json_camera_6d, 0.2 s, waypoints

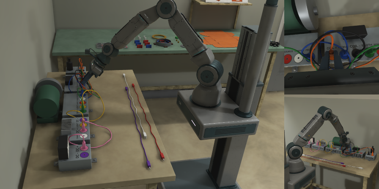R -313 -71 1542, -67 70 24, -19 -47 86, 11. Base. Camera 1580, 5 -88 -48
{"arm": {"position": [-0.313, -0.071, 1.542], "rotation": [-0.719, -0.528, -0.452, -0.192, -0.474, 0.859], "gripper": 0.011}, "base": [0.000, 0.000, 0.000]}

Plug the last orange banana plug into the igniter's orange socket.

{"arm": {"position": [-0.313, -0.062, 1.547], "rotation": [-0.724, -0.523, -0.449, -0.189, -0.475, 0.859], "gripper": 0.000}, "base": [0.000, 0.000, 0.000]}
